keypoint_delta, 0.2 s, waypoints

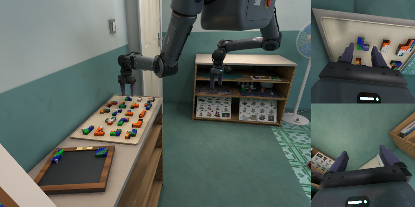R 419 451 1326, 0 100 0, -72 0 -69, 94. L -183 434 1139, 0 100 0, 96 0 -29, 52. Base. Camera 481, -1 40 91, 100 2 0

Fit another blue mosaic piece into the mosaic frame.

R500500500 L500506500500501501500501499 B500500500
